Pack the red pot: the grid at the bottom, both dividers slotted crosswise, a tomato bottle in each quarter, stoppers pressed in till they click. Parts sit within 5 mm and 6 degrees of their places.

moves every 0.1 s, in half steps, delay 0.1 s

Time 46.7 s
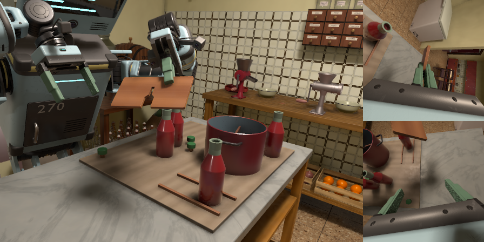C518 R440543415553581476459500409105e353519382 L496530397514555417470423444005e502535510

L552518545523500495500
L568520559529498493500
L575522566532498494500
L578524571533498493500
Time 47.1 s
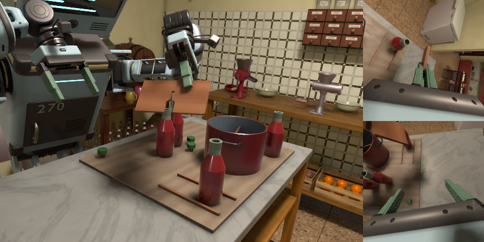C518 R440543415553581476459500409105e353519382 L508534408517568428467435431005e505532514

L579524573535498492500
L578522571534498490500
L580524570534498490500
L580524570535498492500
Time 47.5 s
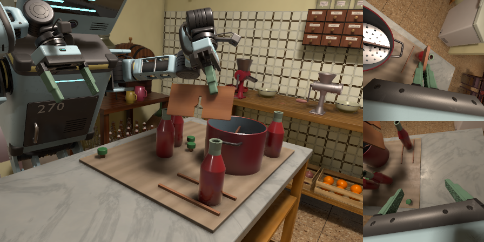C518 R440543415553581476459500409105e353519382 L525539423523582448465457417005e507529520

L579522573533498493500
L579520573533498493500
L578518571532498491500
L570518562531498492500
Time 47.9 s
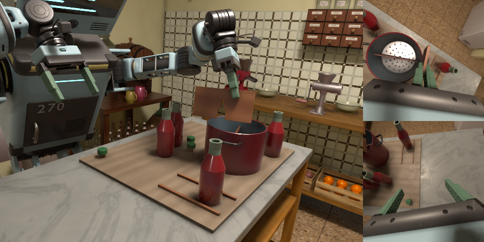C518 R440543415553581476459500409105e353519382 L542544439527592471464482408005e507526523

L560516554526498493500
L541510538518500495500
L525506524512500497500
L511502510
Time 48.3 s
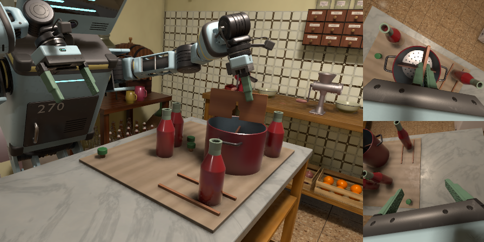C518 R440543415553581476459500409105e353519382 L554547450531594487464499407005e506524522

hold
hold
hold
L500510500
L503522501
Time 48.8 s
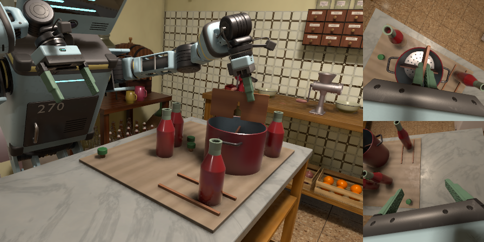C518 R440543415553581476459500409105e353519382 L554547451532594489464501407005e506524522

L503534501
L500540500
L500546500
L500550500
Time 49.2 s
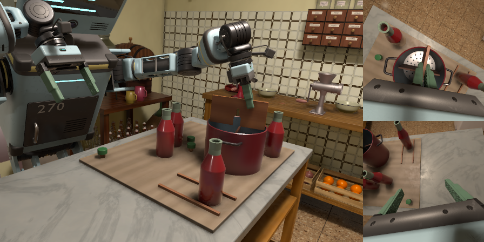C518 R440543415553581476459500409105e353519382 L555553451532594488464501407005e508528524

L500550500
L500548500
L501540502
L500534500
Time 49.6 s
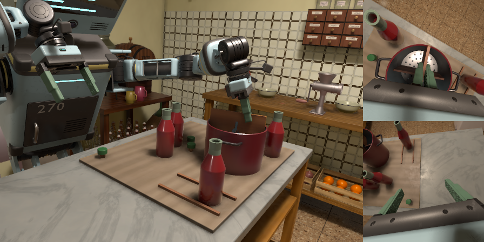C518 R440543415553581476459500409105e353519382 L555564451532594488464500407005e509533526

L500530500
L500530500
L500530500
L500532500
